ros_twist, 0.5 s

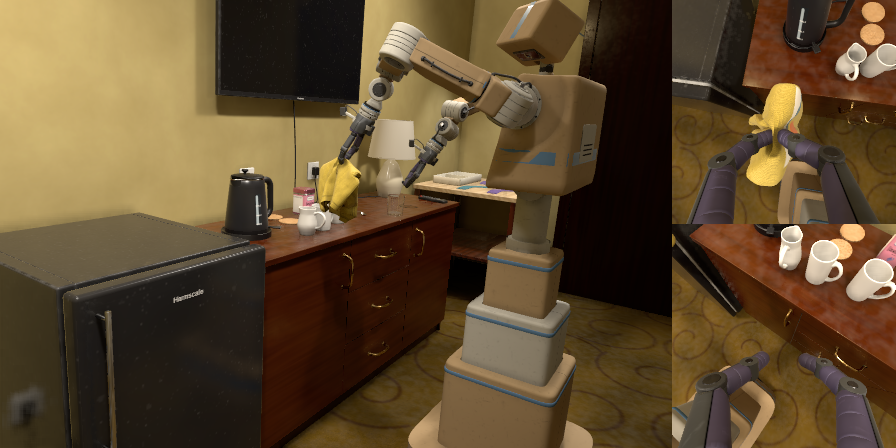R 478 -103 976, 44 30 -85, 56 -83 0, 33, tips 0 -25 146, 0 24 146. L 499 282 1077, 43 8 -90, 18 -98 0, 0, tips 0 0 144, 0 -17 145. Base. Camera -388 1593 1232, 55 -80 -22, -81 -58 5

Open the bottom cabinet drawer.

right_twist: {linear: {x: 0.000, y: 0.000, z: -0.003}, angular: {x: 0.00, y: 0.00, z: 0.00}}
right_gripper: {position: 0.032}
right_thumb: {thumb_x: 0.000, thumb_y: 0.000, thumb_z: 0.000}
right_index: {index_x: 0.000, index_y: 0.000, index_z: 0.000}
left_twist: {linear: {x: 0.000, y: 0.000, z: -0.003}, angular: {x: 0.00, y: 0.00, z: 0.00}}
left_gripper: {position: 0.000}
left_thumb: {thumb_x: 0.000, thumb_y: 0.000, thumb_z: 0.000}
left_index: {index_x: 0.000, index_y: 0.000, index_z: 0.000}
cmd_vel: {linear: {x: 0.000, y: 0.000}, angular: {z: 0.000}}
